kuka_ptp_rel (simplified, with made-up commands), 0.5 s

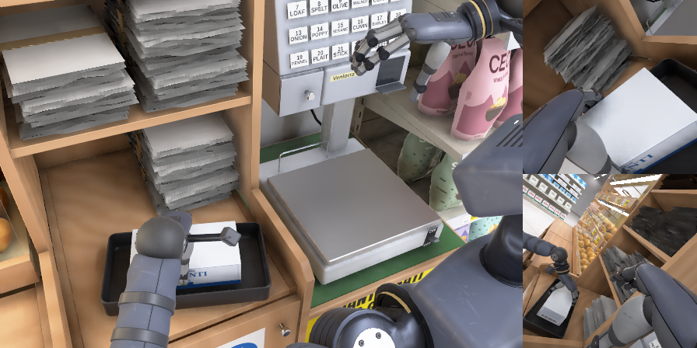R joints 120 33 -54 106 112 -65 23, 334 28 456, 15 46 -87, 27 83 49, 96, tips 15 -10 124, 21 104 125, 4 104 126, -13 105 122, -28 103 103. L joints 128 101 -108 129 89 -65 12, 416 361 116, 12 -5 -99, -93 34 -13, 96, tips 15 11 122, 21 -112 120, 4 -107 125, -12 -107 121, -28 -106 101. Torso joints 595. Camera -171 501 825, 68 -34 -65, -43 -90 3

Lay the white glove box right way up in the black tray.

R: PTP_REL {A1 -0.04, A2 -0.10, A3 -0.08, A4 -0.08, A5 -0.05, A6 0.02, A7 -0.03}
L: PTP_REL {A1 0.48, A2 1.49, A3 -4.75, A4 0.63, A5 -2.91, A6 2.87, A7 -0.63}
L: GRIP(90.5)
